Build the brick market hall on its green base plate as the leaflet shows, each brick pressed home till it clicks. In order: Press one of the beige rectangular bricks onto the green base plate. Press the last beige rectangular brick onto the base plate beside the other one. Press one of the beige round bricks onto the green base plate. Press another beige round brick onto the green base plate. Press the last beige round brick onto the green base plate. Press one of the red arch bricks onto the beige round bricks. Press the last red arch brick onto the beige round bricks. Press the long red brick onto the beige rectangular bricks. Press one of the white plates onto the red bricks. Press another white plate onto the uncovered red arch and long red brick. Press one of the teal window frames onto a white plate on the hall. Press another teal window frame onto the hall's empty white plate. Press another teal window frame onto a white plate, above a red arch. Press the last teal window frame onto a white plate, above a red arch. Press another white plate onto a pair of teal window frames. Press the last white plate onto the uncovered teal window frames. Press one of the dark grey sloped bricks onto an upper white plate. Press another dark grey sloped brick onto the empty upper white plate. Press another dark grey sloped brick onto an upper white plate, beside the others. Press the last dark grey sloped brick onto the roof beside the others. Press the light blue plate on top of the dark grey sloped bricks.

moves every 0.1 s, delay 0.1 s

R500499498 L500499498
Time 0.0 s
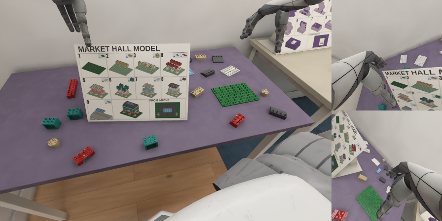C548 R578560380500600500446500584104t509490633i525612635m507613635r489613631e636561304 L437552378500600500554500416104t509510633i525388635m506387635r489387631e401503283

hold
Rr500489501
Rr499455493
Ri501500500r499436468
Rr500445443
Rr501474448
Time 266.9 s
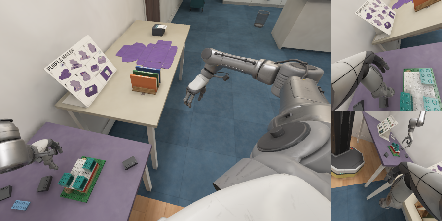C548 R539652401500600500416499446057t513514634i525587636m507588635r489543571e599575346 L385656319504600492538491408058t513486634i526412635m507412635r489456571e362538254

L463505459500510501500e485494464
L463505459500510501500e486498462
L463505459501509500500e488499462
L465505457501509500500e491499466
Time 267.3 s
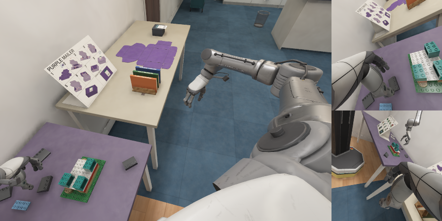C548 R539653401500600500416499446057t513514634i525587636m507588635r489543571e599575346 L369659302502600492523492403058t513486634i526412635m507412635r489456571e355536237

L469505455501510500500e494495470
L473505453501510500500e496494474
L478505450501509500500
L481505449500509500500
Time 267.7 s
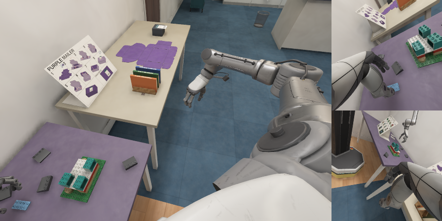C548 R539653402500600500416500446057t513514634i525587636m507588635r489543571e599575346 L356662283500600494509494401058t513486634i526412635m507412635r489456571e352535221

L483506448500510500500
L483505448500510500500
L483505447501510499500
L483506447501510499500
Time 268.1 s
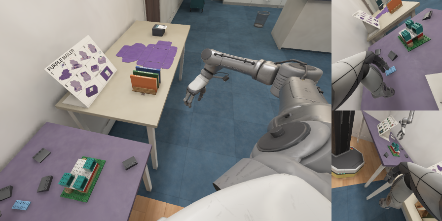C548 R539653402500600500416500446057t513514634i525587636m507588635r489543571e599575347 L348664261499600495494495400058t513486634i526412635m507412635r489456571e351533208

L483506447500509500500
L483505448500509500500
L483505448501510500500e501507483
L483505448501510500500e501508486
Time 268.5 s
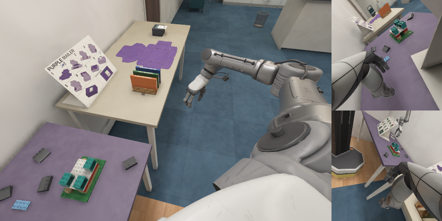C548 R539653402500600500416500446057t513514634i525587636m507588635r489543571e599575347 L341666239499600496479496402058t513486634i526412635m507412635r489456571e352535195

L483505448500509500500e501510486
L483506448500509500500e501514485
L483506448500510500500
L483505447500510500500
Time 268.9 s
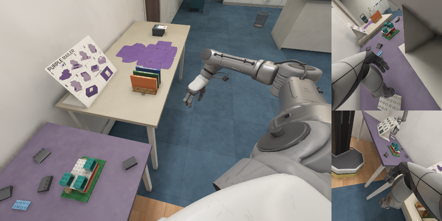C548 R539653402500600500416500446057t513514634i525587636m507588635r489543571e599575347 L333669216499600498465498406058t513486634i526412635m507412635r489456571e352539188

L483505448501510499500
L484505449501510499500
L484507452500509500500
L486508456500509500500
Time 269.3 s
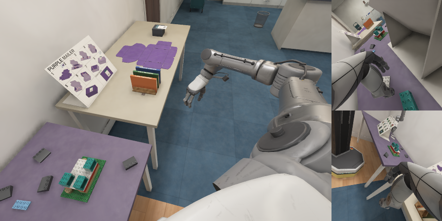C548 R539653402500600500416500446057t513514634i525587636m507588635r489543571e599575347 L326671194500600499451499413058t513486634i526412635m507412635r489456571e353547184

L490509466500509500500
L493509477500507500500
L497508489500505501500
L500506496500503501500
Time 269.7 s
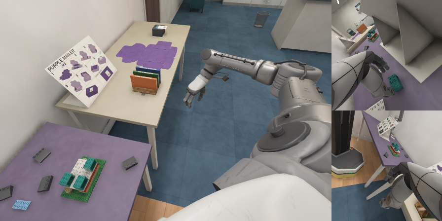C548 R539653402500600500416500446057t513514634i525587636m507588635r489543571e599575347 L321676182500600500442500419058t513486634i526412635m507412635r489456571e354560183

hold
hold
hold
hold
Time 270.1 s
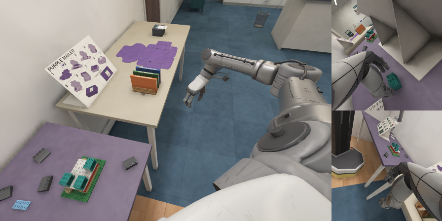C548 R539653402500600500416500446057t513514634i525587636m507588635r489543571e599575347 L321677181500600500440500420058t513486634i526412635m507412635r489456571e354563183

hold
hold
hold
L501499501
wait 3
L501503500
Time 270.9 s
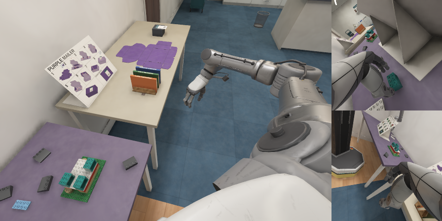C548 R539653402500600500416500446057t513514634i525587636m507588635r489543571e599575347 L321677182500600500440500420058t513486634i526412635m507412635r489456571e354562184

L502507501
L502512501
L501516501500501500500
L501514500
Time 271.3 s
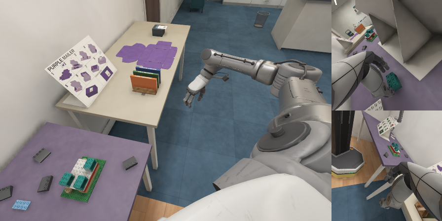C548 R539653402500600500416500446057t513514634i525587636m507588635r489543571e599575347 L322680182500600500440500420058t513486634i526412635m507412635r489456571e354566184

L501509500500500500500
L501504499
hold
hold
